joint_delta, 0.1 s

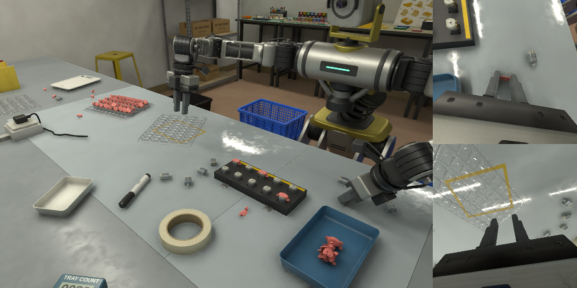R joints 95 73 -83 102 -91 93 -151, 447 -378 110, 18 0 -98, 0 100 0, 31. L joints 97 58 -110 98 128 -68 96, 408 194 16, -21 -53 -82, -93 36 0, 23. Torso joints 241. Base. Camera 1046 352 486, -64 -60 -48, -68 73 -2

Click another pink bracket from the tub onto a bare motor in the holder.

L503501502501501497502477 B500500500
